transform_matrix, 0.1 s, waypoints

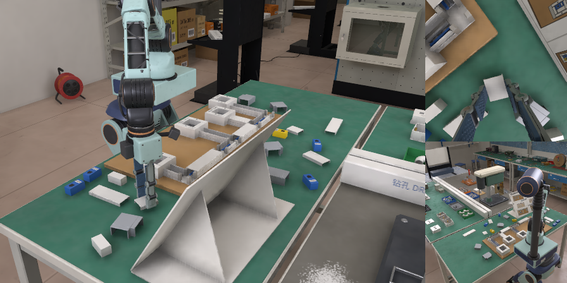R 397 -517 34, 0 0 -100, 92 -39 0, 39. Base. Camera 976 -1149 613, -46 77 -45, 85 52 2
matrix: 0.388 0.921 -0.002 0.397 0.921 -0.388 0.004 -0.517 0.003 -0.003 -1.000 0.034; gripper: 0.039
base: 0.000 0.000 0.000

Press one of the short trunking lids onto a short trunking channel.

matrix: 0.364 0.931 -0.002 0.397 0.931 -0.364 0.003 -0.517 0.002 -0.003 -1.000 0.056; gripper: 0.028
